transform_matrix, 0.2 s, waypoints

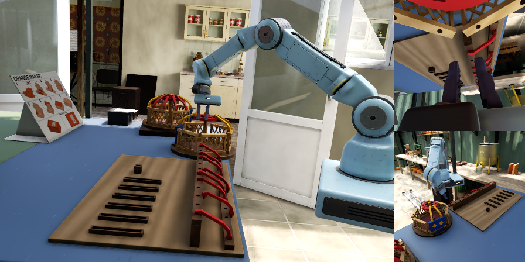R 645 -136 166, -11 34 -93, -95 -31 0, 20. Base. Camera 188 1093 393, 35 -91 -21, -93 -37 7
matrix: 0.289 -0.951 -0.113 0.645 -0.888 -0.310 0.340 -0.136 -0.358 0.002 -0.934 0.166; gripper: 0.020
base: 0.000 0.000 0.000

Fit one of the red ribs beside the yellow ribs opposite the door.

matrix: 0.522 -0.828 -0.203 0.629 -0.774 -0.560 0.296 -0.120 -0.358 0.002 -0.934 0.162
